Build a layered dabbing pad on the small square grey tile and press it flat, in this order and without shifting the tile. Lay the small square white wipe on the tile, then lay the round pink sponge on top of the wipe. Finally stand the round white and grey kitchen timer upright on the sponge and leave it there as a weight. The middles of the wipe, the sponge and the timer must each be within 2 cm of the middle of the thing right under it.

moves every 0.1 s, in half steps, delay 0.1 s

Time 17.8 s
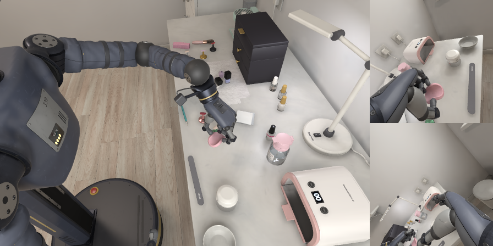C549 R489612276541505591589521459096t515488623i521606624m504606625r487607622l472604602e403667269 L515645366490599491420497560021t516479607i517429608m506456572r490459564l478461558e453617446

L562492579501486497500
L563502581501486497500
L562514579499486498500r500501501l501500501
L558528576499488498500
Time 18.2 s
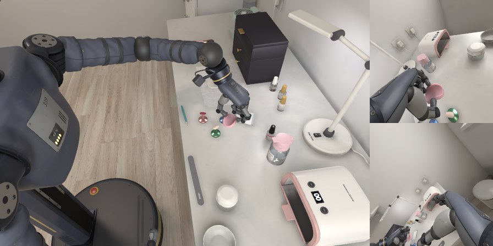C549 R489612276541505591589521459096t515488623i521606624m504606625r487607622l472604602e403667269 L528643383492599491414498552021t517478607i517429608m506456573r490459564l478461558e451614449

L555538574499490498500
L548550564501494497500e499506498
L539558550e501510493
L526558532e499516489
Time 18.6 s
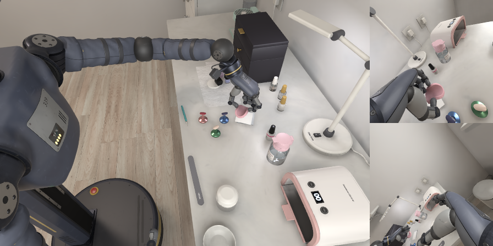C549 R489612276541505591589521459096t515488623i521606624m504606625r487607622l472604602e403668269 L540651398494599489411499546021t517478607i517429608m506456573r490460565l479461559e451615449

L516552519e498518490
L507542510e497512495
L502528504e496510497
L500514500
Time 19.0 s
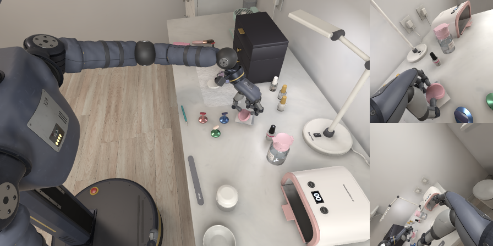C549 R489612276541505591589521459096t515488623i521606624m504606625r487607622l472604602e403668269 L544662404494599490411500545021t517478607i517429608m506456573r490460565l479461559e451618447

hold
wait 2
Lt500501501i500500501
L500500500497498499500t499505507i499494507m500500501
Lt498511510i499490509r500500501
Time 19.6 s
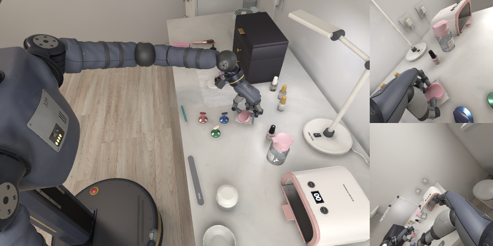C549 R489612276541505591589521459096t515488623i521606624m504606625r487607622l472604602e403668269 L544664404495599490411500545022t517479607i517428609m506456573r490460565l479461559e451619447

L500498500t498512509i499490508m500500501l500500501
L500494500t498508505i499491505
L500490500t499504502
L500488500t500502501
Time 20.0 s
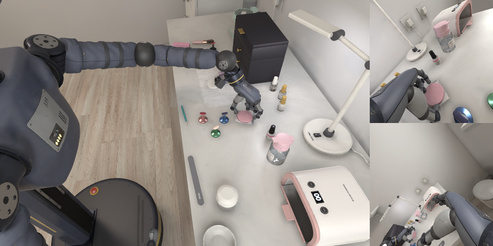C549 R489612276541505591589521459096t515488623i521606624m504606625r487607622l472604602e403668269 L544663403495599489411501545041t514491618i515415619m506456574r490460566l479461560e451619447

L500488500
L500488500
L500486500
L500480500
